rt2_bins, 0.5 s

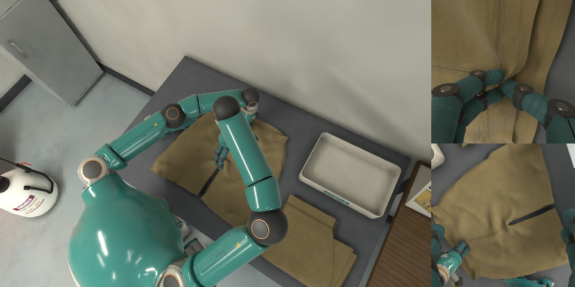R 462 -69 322, -2 -15 -99, -99 16 0, 126, tips 0 -75 145, 12 74 146, -12 74 147. L 669 70 31, -1 1 -100, 97 24 -1, 0, tips 0 7 143, 12 -7 145, -12 -5 145. Base. Camera 248 -315 1170, 20 34 -92, 72 -69 -10

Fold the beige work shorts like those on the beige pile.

0 128 128 128 128 128 128 0 128 128 128 128 128 128 128 128 128 137 130 127 127 129 128 255 128 128 128 128 128 128 128 128 128 128 128 128
